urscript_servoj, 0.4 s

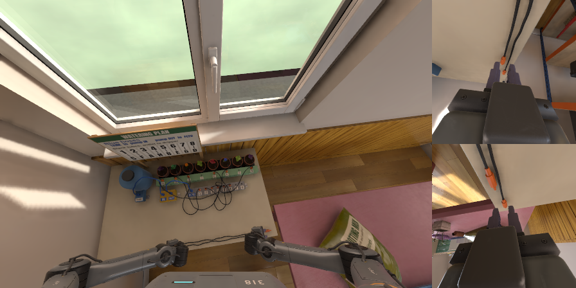R joints 4 40 -93 95 9 -86 -15, 86 -273 58, 7 -52 -85, 99 13 0, 20. L joints -5 39 -83 95 -13 -86 15, 15 267 58, -7 52 -85, -99 -13 0, 20. Torso joints 766. Base. Head 0 66. Camera 219 0 1016, 41 0 -91, 0 -100 0
servoj([0.0749, 0.7017, -1.6163, 1.6566, 0.1497, -1.4971, -0.2561]) # right
rq_move(199) # right
servoj([-0.0830, 0.6858, -1.4466, 1.6508, -0.2274, -1.5088, 0.2594]) # left
rq_move(201) # left
set_torso([0.766])
set_base([0.000, 0.000, 0.0000])
set_head([0.0004, 1.1535])

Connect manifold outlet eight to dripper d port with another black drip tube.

servoj([0.0785, 0.6684, -1.6237, 1.6062, 0.1485, -1.5082, -0.2490]) # right
servoj([-0.0840, 0.6537, -1.4403, 1.5992, -0.2284, -1.5169, 0.2511]) # left
rq_move(203) # left
set_base([0.000, 0.000, 0.0004])
